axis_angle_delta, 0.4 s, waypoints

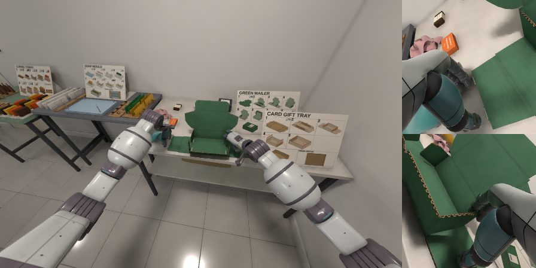R 805 -149 820, 50 -6 -86, 72 57 38, 84, tips 17 12 153, 32 119 154, 3 113 154. L 822 277 807, -13 6 -99, -99 -2 12, 62, tips 21 -17 153, 30 -99 155, 6 -100 155. Base. Head 4 42. Camera 204 6 1433, 74 5 -67, 7 -100 0

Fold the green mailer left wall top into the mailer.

right position: 0.1 -0.1 -1.6; rotation: -0.27 0.86 0.42 0.8; gripper: 9.2; thumb: 0.4 -0.9 0.0; index: -0.1 -0.4 0.1; middle: 0.3 0.1 0.0
left position: 0.1 -0.3 -0.2; rotation: 0.23 0.97 0.05 0.3; gripper: 6.2; thumb: 0.0 0.0 0.0; index: 0.0 -0.1 0.0; middle: 0.0 0.1 0.0
